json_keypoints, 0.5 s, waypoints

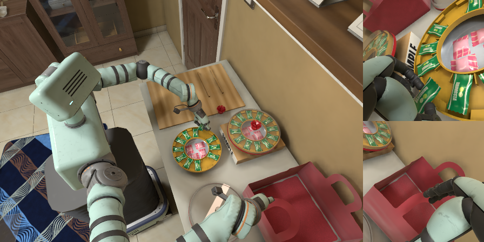R 449 -485 258, 0 0 -100, 100 0 0, 81, tips 13 -10 103, 18 89 104, 3 90 105. L 509 -67 65, 0 1 -100, -43 90 1, 13, tips 14 -21 90, 14 -57 92, 6 -37 55. Base. Camera 229 -534 955, 20 51 -84, 90 -43 -5
{"right": {"points": [448.2, -484.7, 377.7, 398.3, -484.5, 257.6, 498.9, -484.8, 257.9], "thumb": [12.6, -10.4, 103.3], "index": [17.8, 89.0, 104.3], "middle": [3.4, 89.6, 105.3]}, "left": {"points": [509.8, -68.4, 185.0, 502.0, -51.9, 65.2, 516.4, -81.9, 64.8], "thumb": [14.2, -20.9, 90.4], "index": [14.2, -56.6, 91.7], "middle": [5.5, -37.0, 54.9]}, "base": [0.0, 0.0, 0.000]}

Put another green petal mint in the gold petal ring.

{"right": {"points": [448.2, -483.9, 378.0, 398.3, -483.9, 257.8, 498.9, -484.1, 258.2]}, "left": {"points": [506.4, -98.7, 179.7, 501.1, -88.5, 59.9, 510.9, -105.9, 59.6], "thumb": [14.1, -22.9, 89.4], "index": [14.7, -52.0, 90.2], "middle": [5.5, -36.9, 55.3]}, "base": [0.0, 0.2, 0.000]}
